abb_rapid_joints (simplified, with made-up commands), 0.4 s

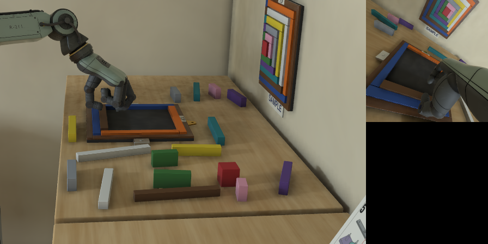R joints -72 -27 118 -23 -63 43, 227 269 34, -2 1 -100, 83 56 -1, 19, tips 22 29 129, 23 81 130, 8 53 82, -13 49 75. Torso joints 767. Base. Camera 1295 -821 542, -57 75 -33, 79 61 5
MoveAbsJ [-71.6,-26.6,118.2,-23.1,-63.0,43.4], v10, fine, tool0;
g_MoveTo 18.6;
Set_thumb [21.8,29.2,128.9];
Set_index [22.9,81.0,130.2];
Set_middle [8.1,52.8,81.9];
Set_ring [-13.5,49.1,74.5];
Set_torso [767.2];
Set_base [0.0,0.0,0.0];

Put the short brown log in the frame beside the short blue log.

MoveAbsJ [-66.8,-21.2,115.4,-31.0,-74.2,60.1], v200, fine, tool0;
g_MoveTo 17.3;
Set_thumb [22.8,30.9,128.9];
Set_index [22.9,81.7,130.2];
Set_middle [8.1,52.8,88.9];
Set_ring [-13.5,48.1,79.5];
